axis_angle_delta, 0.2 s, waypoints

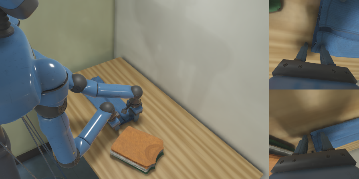R 491 -15 822, 36 19 -91, 0 98 21, 43. L 625 -16 817, 9 12 -99, 0 99 12, 42. Base. Camera -149 -930 2016, 50 59 -64, 80 -60 6

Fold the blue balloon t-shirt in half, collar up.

right position: 0.0 0.0 0.0
left position: 0.0 0.0 0.0; rotation: -0.68 -0.69 -0.26 0.1
